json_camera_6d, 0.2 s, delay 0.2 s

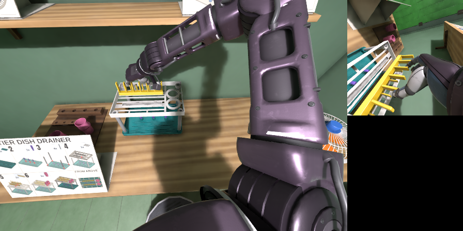R -149 -138 541, -2 11 99, -100 3 -3, 44, tips 13 1 105, 13 77 106, 5 38 52, -9 35 47, -18 35 43. Base. Camera 677, 0 -62 -78
{"arm": {"position": [-0.149, -0.138, 0.541], "rotation": [0.030, 0.993, -0.110, -0.999, 0.027, -0.028], "gripper": 0.044, "thumb": [0.013, 0.001, 0.105], "index": [0.013, 0.077, 0.106], "middle": [0.005, 0.038, 0.052], "ring": [-0.009, 0.035, 0.047], "little": [-0.018, 0.035, 0.043]}, "base": [0.000, 0.000, 0.000]}

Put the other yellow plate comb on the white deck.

{"arm": {"position": [-0.167, -0.129, 0.577], "rotation": [0.020, 0.994, -0.111, -0.999, 0.015, -0.043], "gripper": 0.029, "thumb": [0.013, 0.014, 0.105], "index": [0.014, 0.065, 0.106], "middle": [0.005, 0.038, 0.052], "ring": [-0.009, 0.035, 0.047], "little": [-0.018, 0.035, 0.043]}, "base": [0.000, 0.000, 0.000]}
